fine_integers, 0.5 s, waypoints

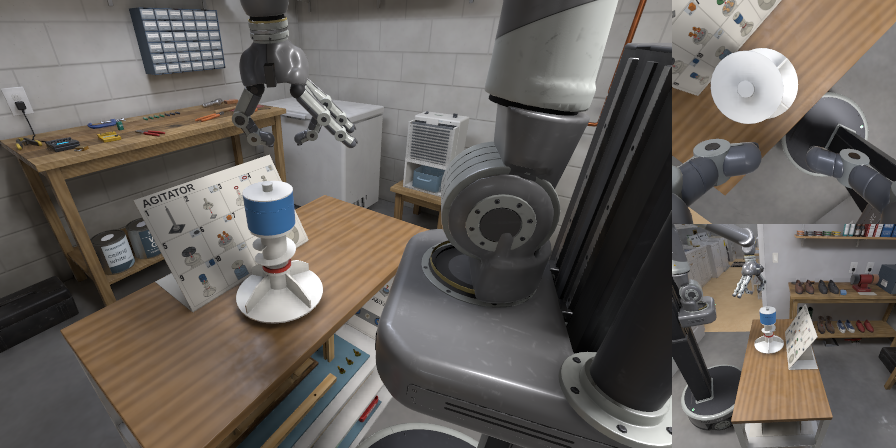R 421 -143 421, 3 -15 -99, -92 -38 3, 36, tips 0 -31 158, 30 124 157, 0 28 160, -30 122 159. Base. Camera 104 422 605, 31 -81 -49, -94 -35 -1
42053,-14279,42130,25158,-16800,1632,3594,0,-3089,15784,3034,12427,15720,0,2835,16023,-3034,12221,15924,0,0,0

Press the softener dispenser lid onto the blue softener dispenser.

done
